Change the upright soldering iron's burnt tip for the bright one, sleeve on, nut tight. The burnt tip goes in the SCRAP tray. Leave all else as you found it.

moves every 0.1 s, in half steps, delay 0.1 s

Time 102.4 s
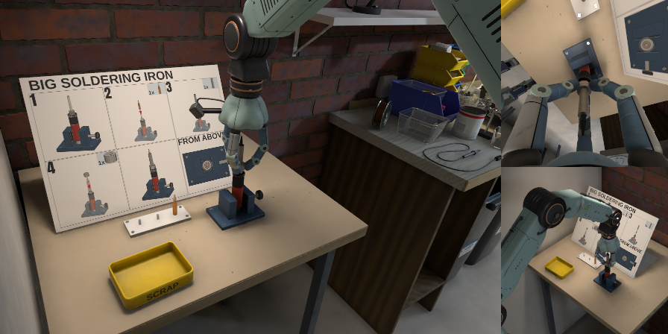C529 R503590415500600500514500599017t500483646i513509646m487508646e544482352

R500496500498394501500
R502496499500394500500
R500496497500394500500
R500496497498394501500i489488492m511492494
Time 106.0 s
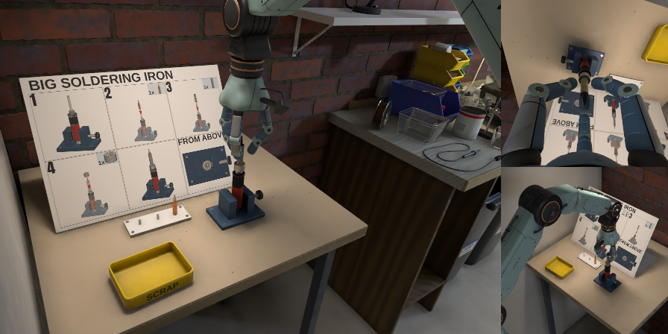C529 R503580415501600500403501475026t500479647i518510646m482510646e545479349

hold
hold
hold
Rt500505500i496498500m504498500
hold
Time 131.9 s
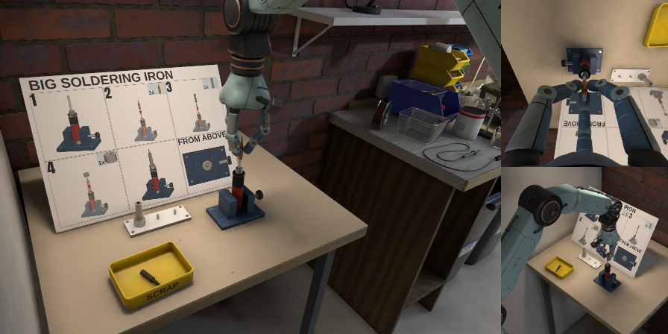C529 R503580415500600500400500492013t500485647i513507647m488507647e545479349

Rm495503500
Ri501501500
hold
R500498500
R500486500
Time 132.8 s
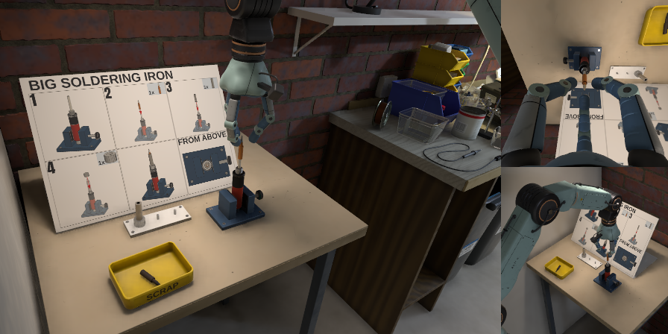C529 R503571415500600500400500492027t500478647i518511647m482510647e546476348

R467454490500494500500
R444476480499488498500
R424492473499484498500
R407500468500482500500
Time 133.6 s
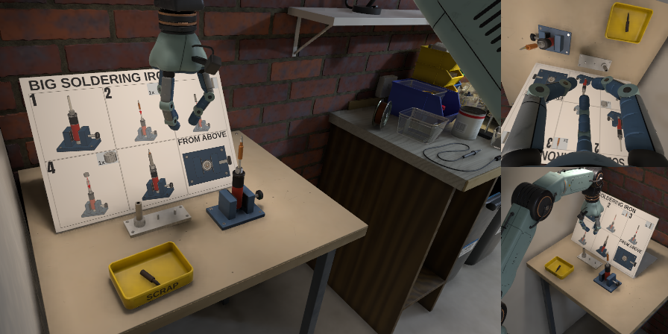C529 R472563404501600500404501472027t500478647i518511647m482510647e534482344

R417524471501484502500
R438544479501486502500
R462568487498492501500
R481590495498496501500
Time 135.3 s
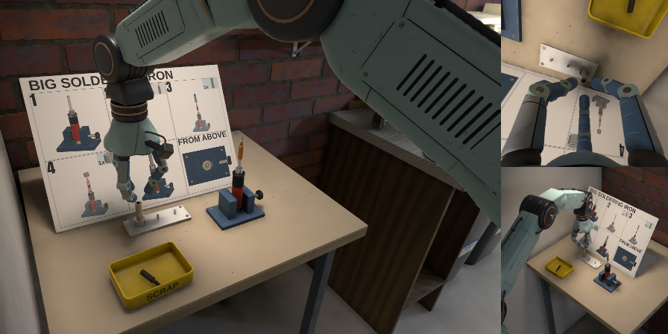C529 R455599398500600500408500461023t500480646i516510646m483509646e517503348

R500542500t500503499i496497499m504498499
R500536500t500497501i504502502m496502502
R500526500t500497501
R500512500
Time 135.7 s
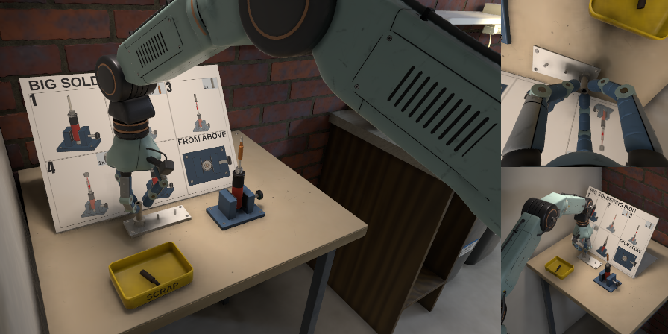C529 R455607398501600500408500461019t500482646i515509646m485509646e516507349

Ri502501501
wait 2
Rt500504500i496498500m503498500
hold
Rt500504500i496498500m503498500
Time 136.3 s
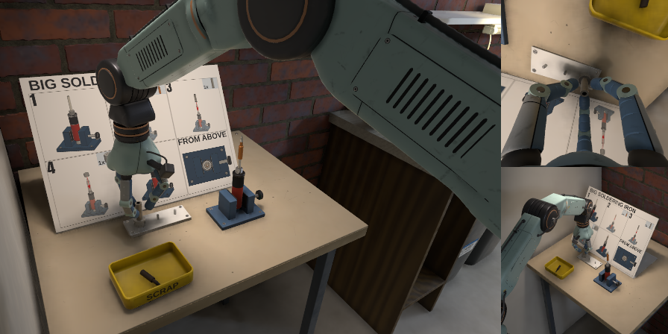C529 R455608398500600500408500461022t500481646i516509647m484509646e516508349

Rt500504500i496498500m504498500
Rt500504500i496498500
Rt500504500i496497500m504498500
Rt500504500i496497500m504498500
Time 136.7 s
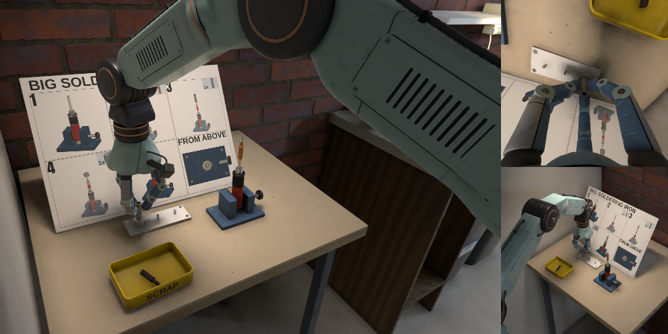C529 R455608398500600500408500461011t500487646i512507647m488507646e516507349

Rt500501499i497498498m502499499
Rt500504497i493496495m506497496
Rt500506496i491495494m508495495
R500492500t500506497i492496496
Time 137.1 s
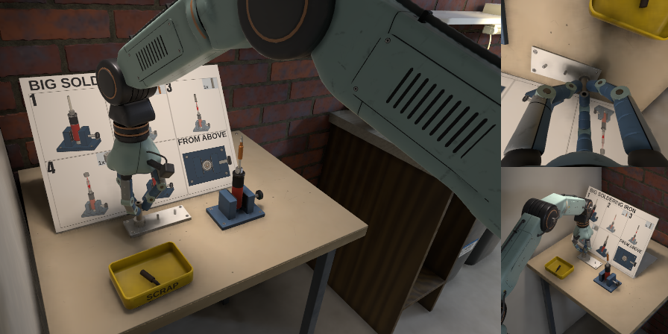C529 R455608398500600500408500461008t500488646i510506646m489506646e516507349

R500478500i493496496m507496496
R500456500
R500434500
R500412500
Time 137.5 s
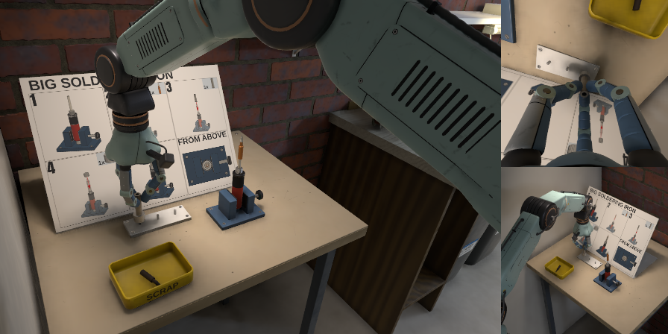C529 R455599398500600500408500461008t500488646i510506646m489506646e517503348

R500398500
R500388500
R500386500
R501392502
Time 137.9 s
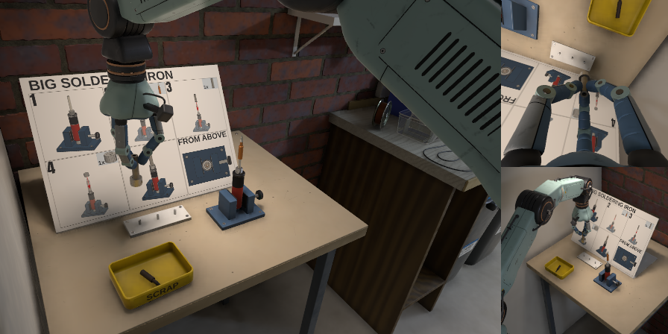C529 R455579398500600500408500461008t500488646i510506646m489506646e520496345

R505396504500502500500
R522412508500504500500
R542434515500508500500
R566460522499514498500
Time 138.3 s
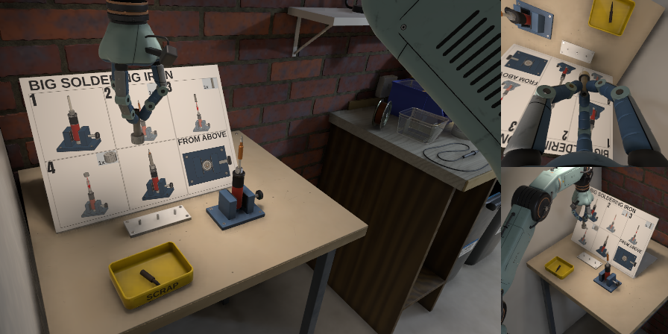C529 R459557400500600500407500464008t500488646i510506646m489506646e526488343

R589480530499518498500
R603494534500520500500
R607498536500520500500
R605500537500520497500
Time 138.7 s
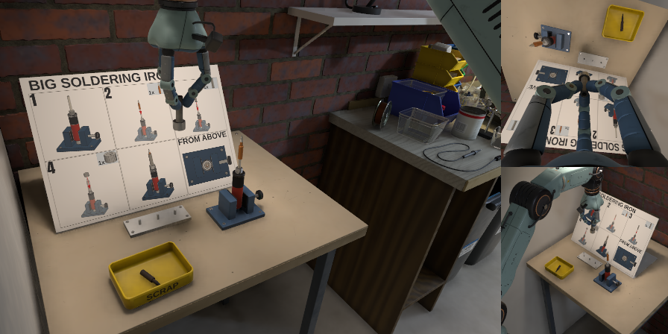C529 R477554406500600500403500476008t500488646i510506646m489506646e535480343

R601500535500520497500
R589502530500518500500
R571502523500514500500
R551506516499510498500t500505498i494496497m505497497
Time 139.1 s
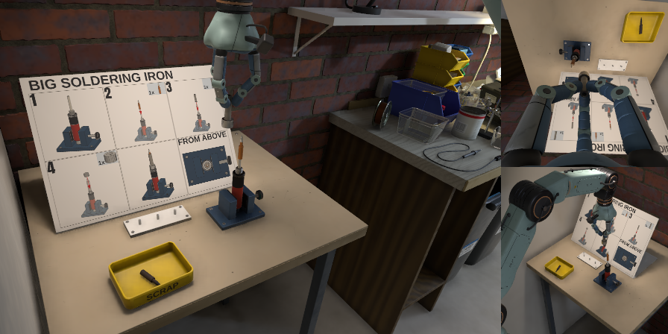C529 R500555413500600500400500490008t500488646i510506646m489506646e547473343

R525514509
R508516504502502499500
R502510503
hold
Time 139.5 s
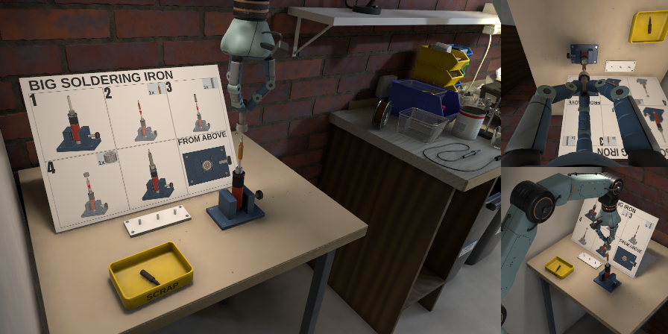C529 R503557415500600500400500493008t500488646i510506646m489506646e548473344

hold
hold
hold
R500510497
R502522496
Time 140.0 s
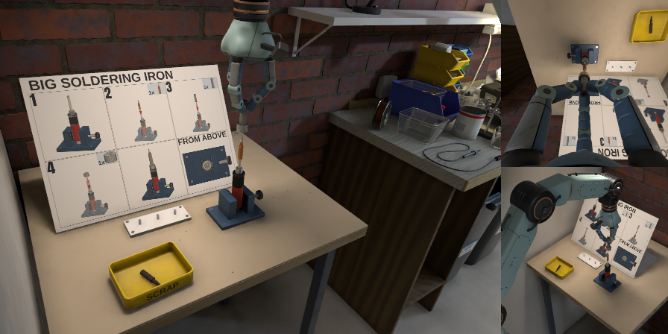C529 R503558415501600500400501493008t500488646i510506646m489506646e548473344

R500532497
R500536500
R500538500
R500538500
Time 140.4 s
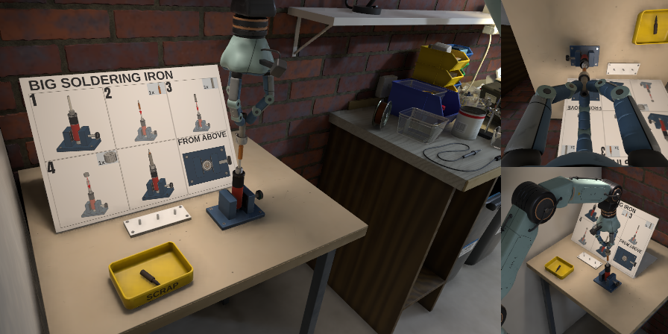C529 R503565414501600500400501493008t500488646i510506646m489506646e548474345

R500540500
R500540500
R500542500
R500540503
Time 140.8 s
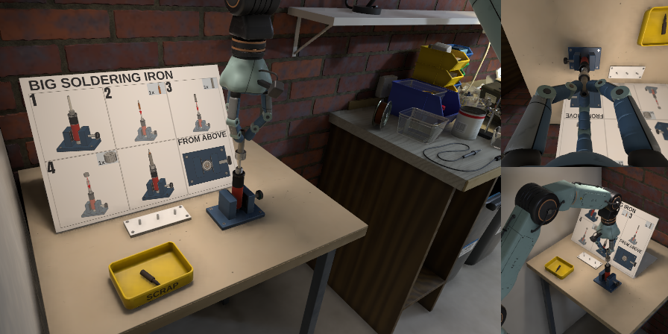C529 R503573414501600500400501493008t500488646i510506646m489506646e547476347

R501536502
R500528500
R500514500
hold
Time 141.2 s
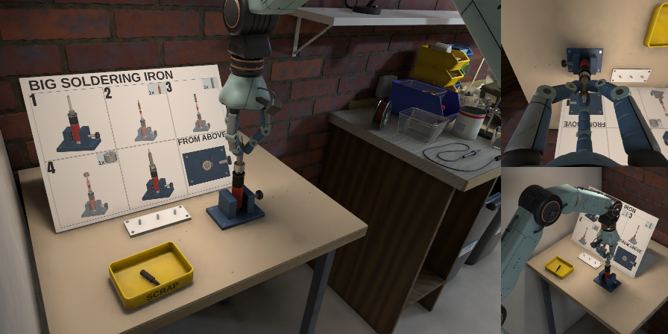C529 R503580415501600500400501493008t500488646i510506646m489506646e545479349

hold
R500502500t500503499i497498499m503498499
Rt500499500i500499500m501500500
Rt500498500i502501500m498501500
Rt500496500i504502500m496502500
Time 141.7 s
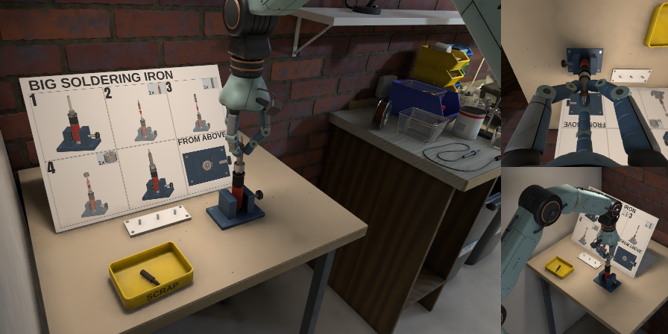C529 R503580415500600500400500493010t500487646i511506647m489506646e545479349

Rt500491500i509506500m491505500
Rt500491500
Ri506504500m495503500
hold
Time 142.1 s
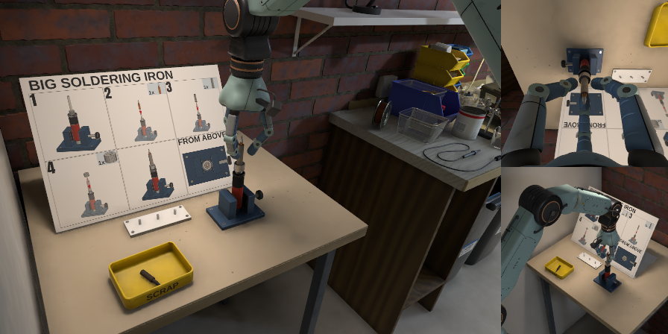C529 R503581415501600500400501493027t500478646i518511647m481511646e545479350

R500500500500494500500m500500501
R500502500500482500500
R500506500500466500500
R500510500500448500500
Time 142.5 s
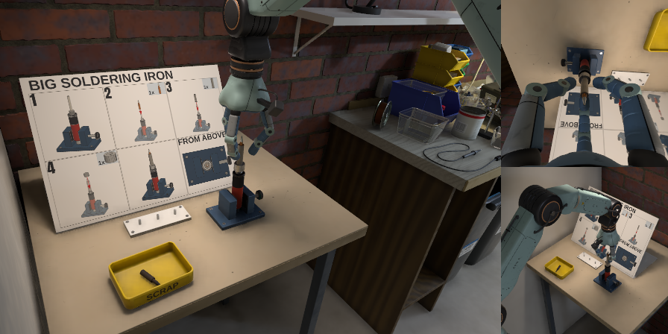C529 R503581415501600500401501484030t500477646i520512647m480511647e545479350

R500514500500430500500
R500516500500416500500
R500518500498408501500
R500518500498408501500
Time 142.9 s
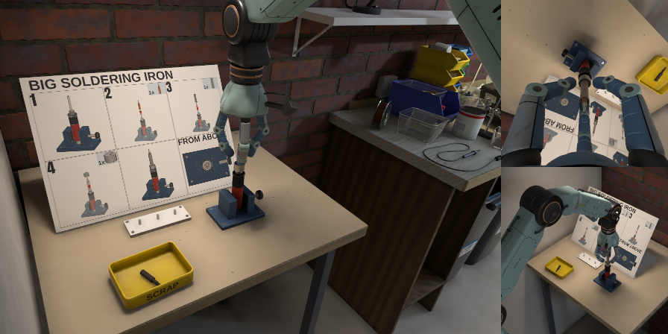C529 R503584415500600500430500429030t500477646i520512647m480511647e544480351

R500518500500406500500
R500518500500404500500
R500516500501412502500
R500514500501426502500
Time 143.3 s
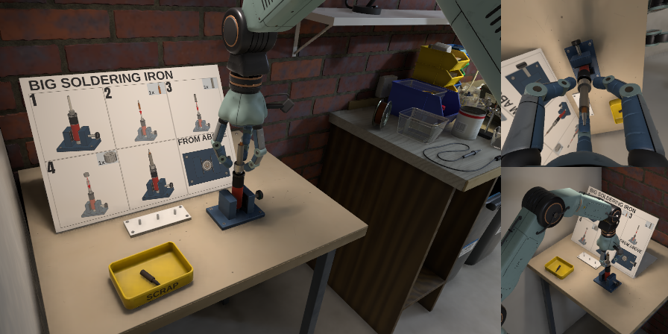C529 R503588415500600500492500400030t500477646i520512647m480511647e544481352

R500510500500442500500
R500508500500458500500
R500504500500476500500
hold
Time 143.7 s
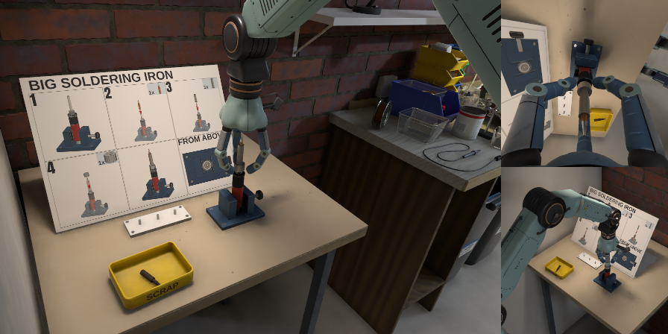C529 R503590415500600501523501403030t500477646i520512647m480511647e544482352

hold
R500500500500502500500t500504501i496497500m505497500
R500500500500506500500
R500500500500510500500t500504500i496497500m505497499
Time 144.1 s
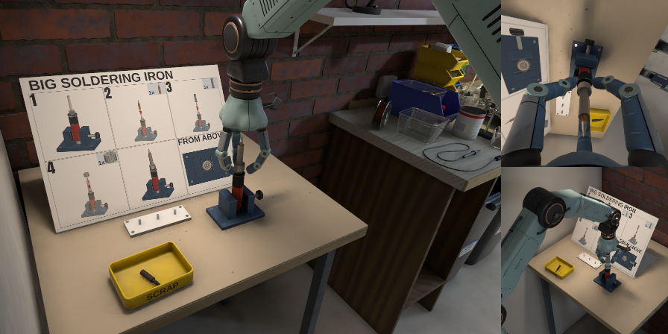C529 R503590415500600500523500403024t500480647i518510647m483509647e544482352

R500500500500514500500t500506500i495498500m506497500
R500500500500522500500t500506500i495498500m501500500
R500500500500538500500t500501500i498499500
R500500500500568500500t500504497i494497497m507496496
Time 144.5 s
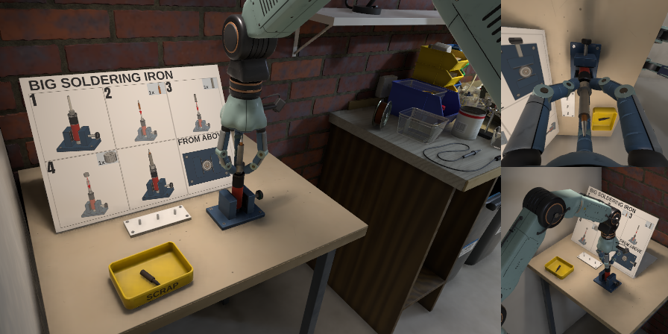C529 R503590415500600500505500400019t500483648i515508648m485509648e544482352

R500500500500594500500t500507495i490495494m511492493
R500500500500610500500t500508496i489495494m512492493
R500500500500612500500t500509496i488495494m512491493
R500498500499612498500t500510496i487495493m513491493
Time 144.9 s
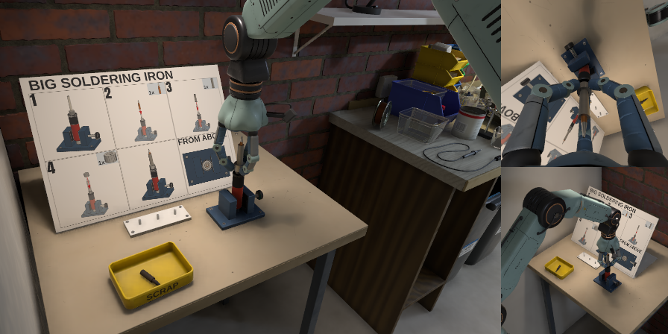C529 R503590415500600500443500418017t500483646i514507646m486509646e544482352

R500498500499612498500i486494493
R500500500502610499500m514490492
R500498500502614499500t500510495m513490492
R500498500500614500500
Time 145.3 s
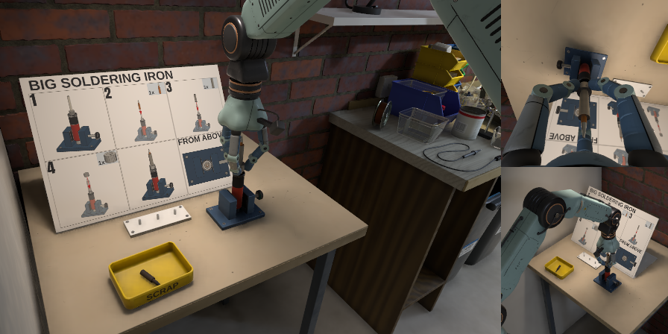C529 R503590415501600500401501487016t500484646i514507646m486508646e543482352

R501500502500610500500
R501498502500612500500
R500498500500612500500
R500498500500614500500
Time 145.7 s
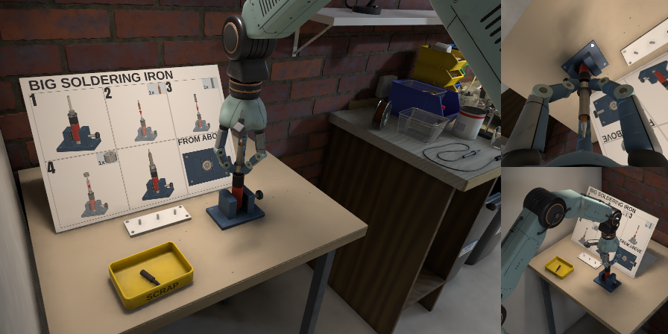C529 R503590415500600500431500572016t500484646i514507646m486508646e543483352

R500498500500612500500
R502498499500612500500
R502498499500612500500
R500500500499610498500
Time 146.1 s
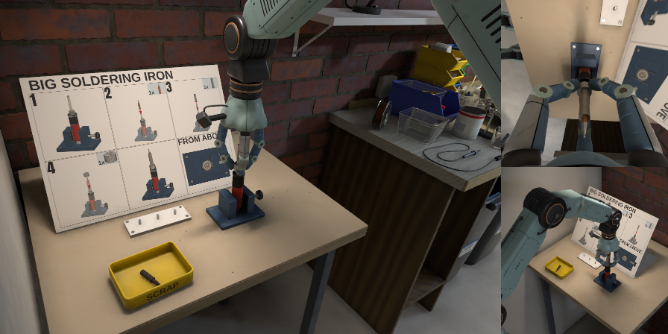C529 R503590415499600500497500600016t500484646i514507646m486508646e544482352

R500500500499612498500i486495492
R500498500502612499500
R502498499502610499500
R502498499500610500500
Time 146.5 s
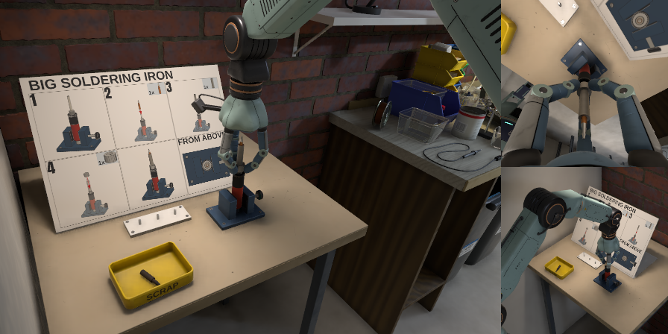C529 R503590415500600500572500570016t500484646i514508646m486508646e544482352

R500498500500612500500
R500498500500614500500
R500498500502612499500
R500498500502612499500
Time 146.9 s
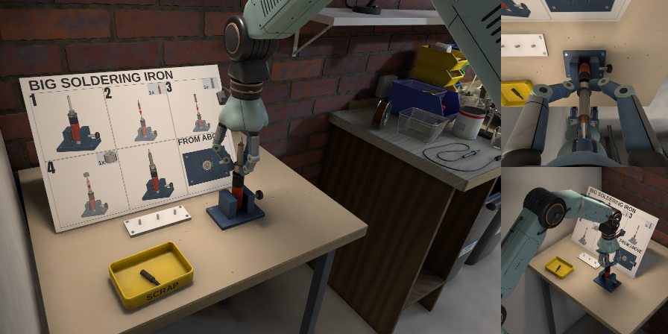C529 R503590415500600500599501484016t500484646i514508646m486508646e544482352

R500498500500604500500
R500498500500566500500
hold
Rt500508496i489496495m511492494
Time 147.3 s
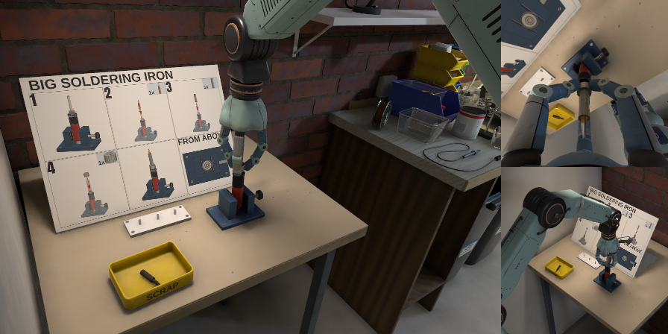C529 R503590415500600500579501438016t500484646i513508646m486508646e544482352

R500498500500500500500t500507497i491497496m509493495
Rt500505498i493498497m507494496
Rt500502499i497499499m503498499
R500500500500494500500t500499500i501500500m499500500
R500500500500476500500t500497500i503501500m498501500
R500500500500454500500t500496500i503502500m497502500
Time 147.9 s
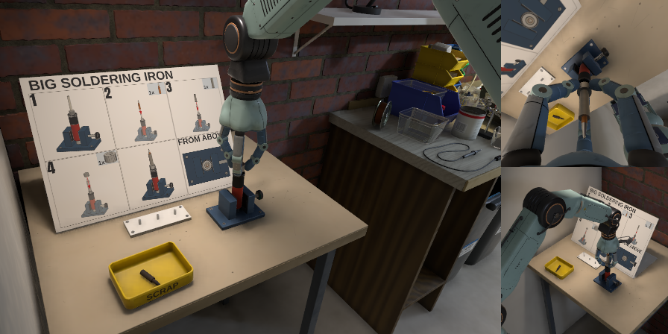C529 R503590415500600500581501442019t500482646i515509646m484509647e544482352

R500500500500424500500
R500500500500400500500
R500500500500390500500t500499500i502501500m498501500
R500500500500390500500t500499500
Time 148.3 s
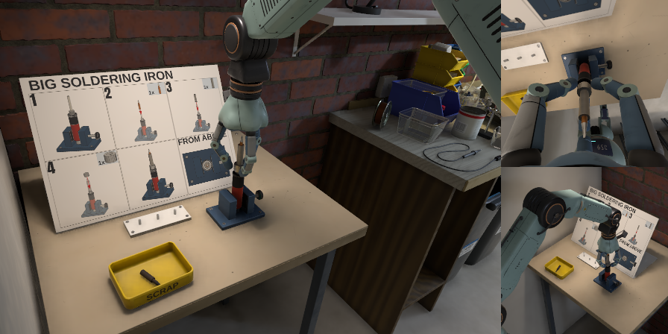C529 R503590415500600500600500498026t500479646i517510646m482510647e544482352

R500500500498388501500
R500500500498388501500t500499500
R500500500500388500500i501500500
R500500500500388500500
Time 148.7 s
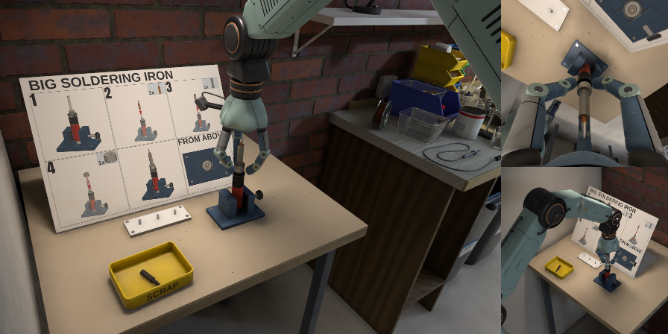C529 R503590415500600500561500579028t500478646i519511646m481511647e544482352

R500500500500388500500
R500500500498388501500
R500500500498390501500
R500500500500388500500
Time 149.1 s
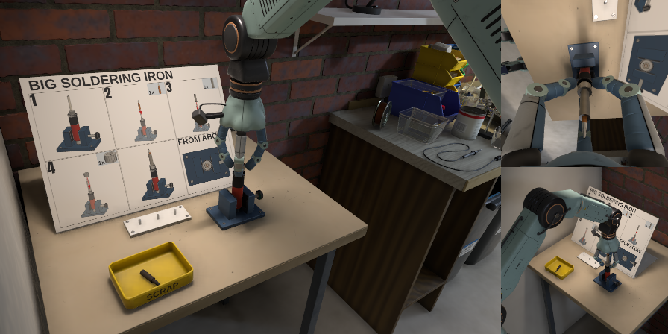C529 R503590415500600499493501600029t500478646i519511646m481511647e544483352

R500500500500390500500
R500500500500390500500
R500500500498390501500
R500498500498390501500
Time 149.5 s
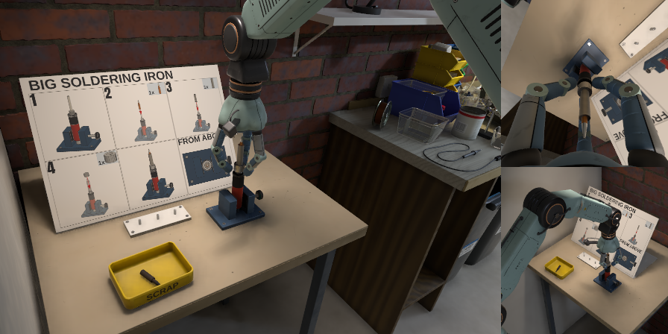C529 R503590415500600500415501553029t500478646i519511646m481511647e543483352

R500500500500390500500
R500500500500390500500
R500500500500388500500
R500500500500390500500
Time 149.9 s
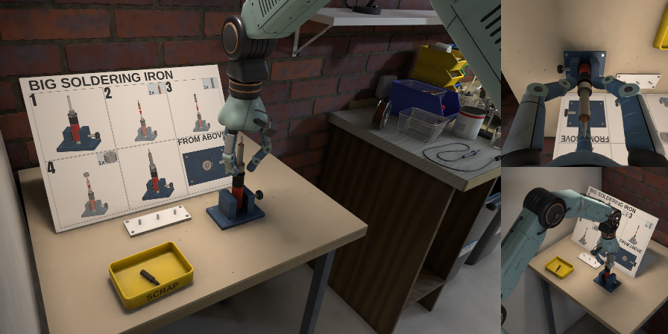C529 R503590415501600500401501484029t500478646i519511646m481511647e543483352

R500500500498388501500
R500500500498388501500
R500500500501390502500
R500500500501390502500
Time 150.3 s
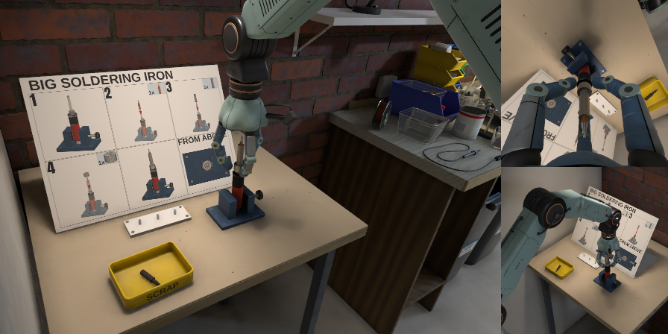C529 R503590415500600500454500411029t500478646i519511646m481511647e544482352

R500500500500388500500
R500500500500396500500
R500500500500434500500
R500500500500476500500
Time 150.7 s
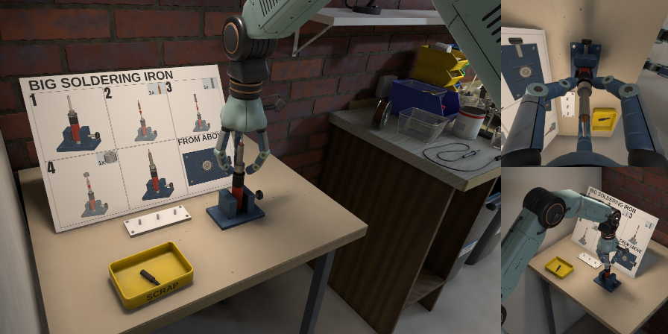C529 R503590415500600501519501402029t500478646i519511646m481511647e544482352

hold
hold
R500500500500504500500t500505500i496498500m505497499
R500500500500506500500
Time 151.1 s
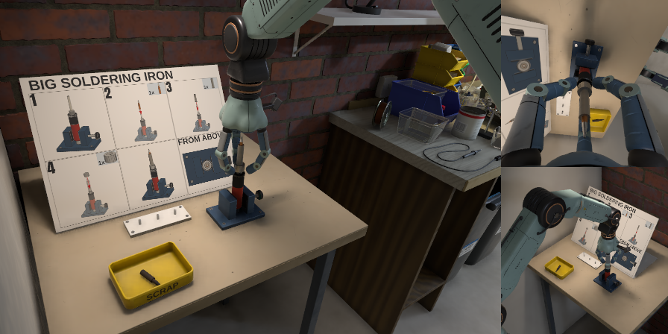C529 R503590415500600501524501403029t500478646i519511646m481511647e544482352

R500500500500508500500i496498500m505497500
R500500500500514500500t500505500i496498500m504498500
R500500500500524500500t500502500i496498500m500501500
R500500500500538500500t500502499i497498499m504498498
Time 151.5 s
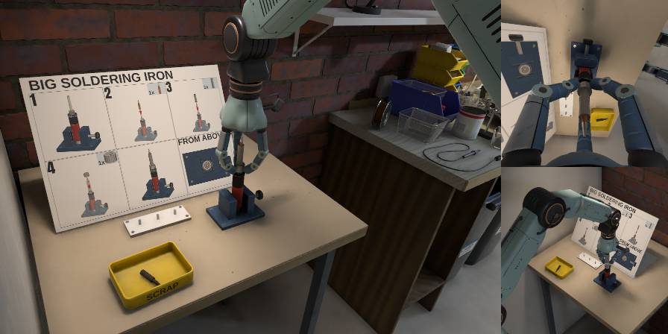C529 R503590415500600501512501401019t500483647i516509647m485509647e544482352

R502502499500566500500t500505497i492496496m508494496
R500502500500594500500t500507496i490495494m511492494
R500500500500610500500t500508496i490496494
R500500500499612498500t500508496i489496494m511491494
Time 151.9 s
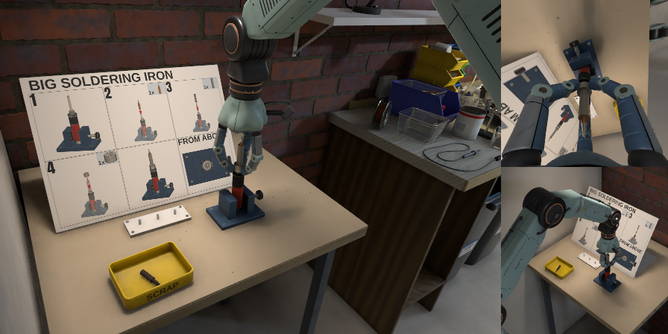C529 R503590415500600501461500408017t500483646i515507646m486509646e544482352

R500500500499612498500t500509496i487496494m511491493
R500498500500612500500t500510496m512490493
R500498500502612499500
R500500500502614499500
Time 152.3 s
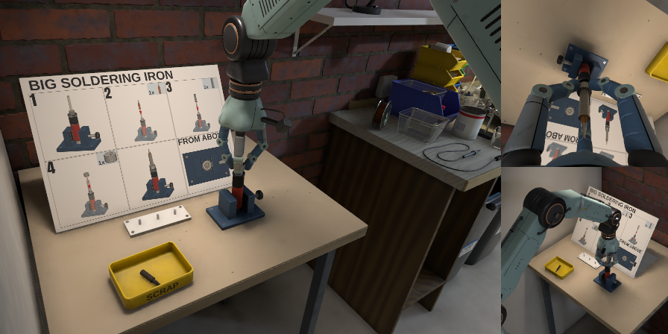C529 R503590415500600500405500467016t500484646i514507646m486509646e543482352

R500500500500610500500i487495493
R500498500500612500500
R500500500500612500500
R500500500500610500500
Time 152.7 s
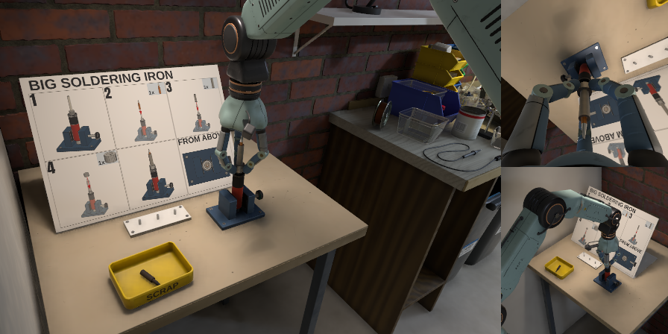C529 R503590415500600500412500548016t500484646i514508646m486509646e543483352

R501498502500612500500
R501498502500612500500
R500500500500612500500i487496494m512489493
R500500500500610500500
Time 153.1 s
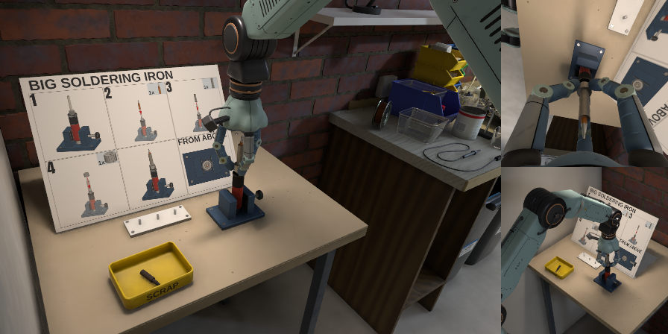C529 R503590415500600500487500599016t500484646i514508646m486508646e543483353

R500498500500610500500
R500498500500612500500
R502500499500612500500
R502500499502610499500
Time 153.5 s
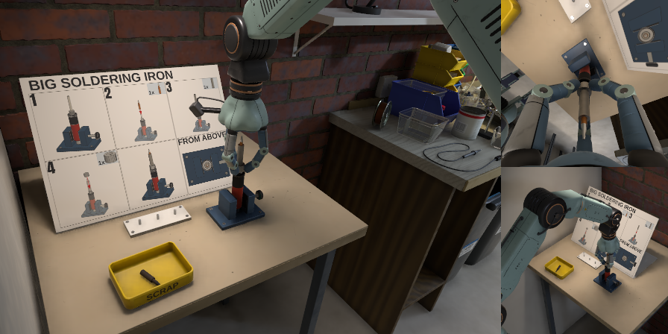C529 R503590415499600500555501583016t500484646i514508646m486508647e544483353

R500500500500612497500
R500500500500610500500
R500500500500612500500
R500498500500614500500
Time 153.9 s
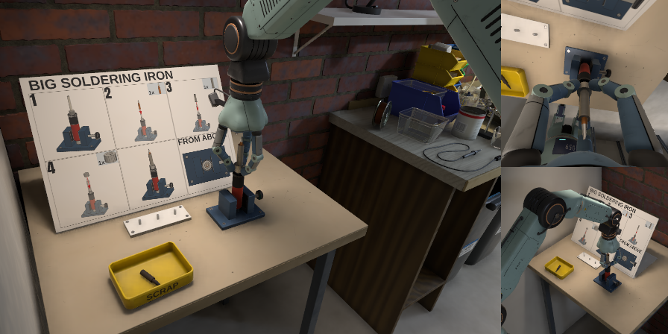C529 R503590415499600500600501504016t500484646i514508646m486508647e544482352

R500500500500612500500
R500500500502604499500
R500498500502568499500
hold
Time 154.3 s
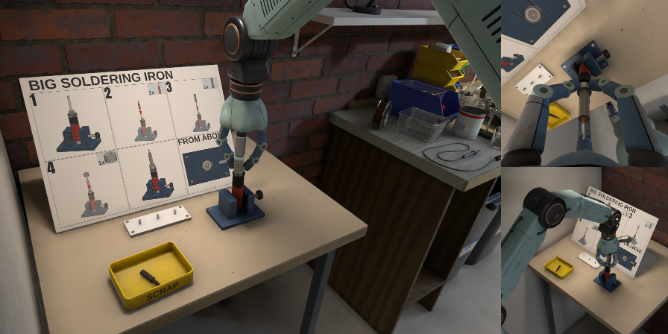C529 R503591415500600501581501442016t500484646i514508646m486508647e544482352

R500500500t500508496i490496495m510491493
Rt500506497i492497497m508492495
Rt500505497i494498497m506494496
Rt500502499i498499499m502498499
R500500500500494500500t500499500i501500500m499501500
R500500500500476500500t500497500i502502500m498501500
